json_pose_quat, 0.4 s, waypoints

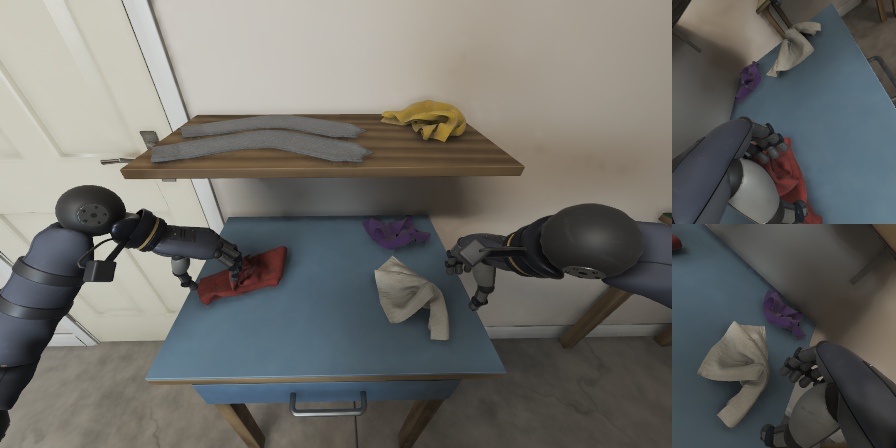R 430 -225 942, 0 0 -100, 100 9 0, 61, tips 15 9 125, 21 85 126, 4 85 125, -12 85 122, -28 87 109. L 477 244 902, 7 0 -100, -35 94 -2, 61, tips 15 -9 124, 21 -85 125, 4 -85 126, -12 -86 122, -28 -87 109. Base. Head 0 38. Camera 137 0 1308, 79 0 -62, 0 -100 0
{"right": {"position": [0.430, -0.225, 0.942], "rotation": [0.001, -0.675, -0.737, 0.002], "gripper": 0.061, "thumb": [0.015, 0.009, 0.125], "index": [0.021, 0.085, 0.126], "middle": [0.004, 0.085, 0.125], "ring": [-0.012, 0.085, 0.122], "little": [-0.028, 0.087, 0.109]}, "left": {"position": [0.477, 0.244, 0.902], "rotation": [0.035, -0.178, 0.983, -0.005], "gripper": 0.061, "thumb": [0.015, -0.009, 0.124], "index": [0.021, -0.085, 0.125], "middle": [0.004, -0.085, 0.126], "ring": [-0.012, -0.086, 0.122], "little": [-0.028, -0.087, 0.109]}, "base": [0.000, 0.000, 0.000], "head": [-0.002, 0.664]}

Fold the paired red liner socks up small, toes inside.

{"right": {"thumb": [0.015, 0.009, 0.124], "index": [0.021, 0.084, 0.126]}, "left": {"position": [0.493, 0.188, 0.880], "rotation": [0.082, -0.121, 0.989, -0.015], "gripper": 0.050, "thumb": [0.015, -0.018, 0.124], "index": [0.021, -0.079, 0.125], "middle": [0.004, -0.081, 0.125], "ring": [-0.012, -0.083, 0.122], "little": [-0.028, -0.085, 0.109]}, "base": [0.000, 0.000, -0.001], "head": [0.000, 0.663]}
